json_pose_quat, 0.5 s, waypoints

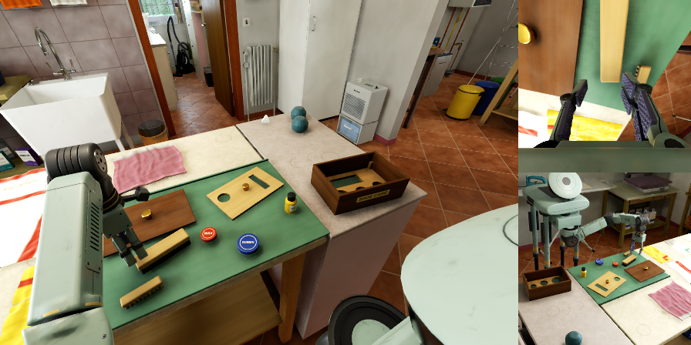R 642 322 89, 0 0 -100, -96 -27 0, 57. Base. Camera 204 181 567, 71 -34 -62, -45 -89 -3
{"arm": {"position": [0.642, 0.322, 0.089], "rotation": [0.000, 0.796, -0.606, -0.002], "gripper": 0.057}, "base": [0.000, 0.000, 0.000]}

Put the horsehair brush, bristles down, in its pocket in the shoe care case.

{"arm": {"position": [0.645, 0.268, 0.078], "rotation": [0.003, 0.791, -0.611, 0.000]}}
